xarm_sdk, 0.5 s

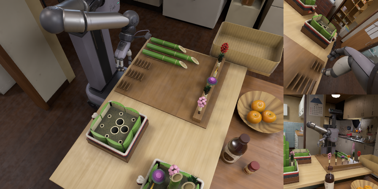R 351 -298 132, 12 -3 -99, -16 -99 1, 36, tips 12 15 104, 20 64 105, 6 64 105, -8 34 55. Base. Camera 733 -823 851, -29 48 -83, 89 46 -4
arm.set_servo_cartesian([351.0, -297.5, 131.7, 179.5, -6.8, -8.9])
arm.set_gripper_position(385)
arm.move_thumb(12.1, 14.8, 104.5)
arm.move_index(20.2, 63.8, 105.4)
arm.move_middle(5.6, 64.0, 105.2)
arm.move_ring(-8.3, 33.8, 55.2)
base.move(0.0, 0.0, 0.0)

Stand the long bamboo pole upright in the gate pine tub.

arm.set_servo_cartesian([351.5, -297.6, 113.0, 179.5, -6.9, -8.9])
arm.set_gripper_position(388)
arm.move_thumb(12.2, 15.2, 104.5)
arm.move_index(20.1, 63.9, 105.4)
arm.move_middle(5.6, 64.0, 105.1)
arm.move_ring(-8.2, 33.7, 55.0)
base.move(0.0, -0.1, 0.0)
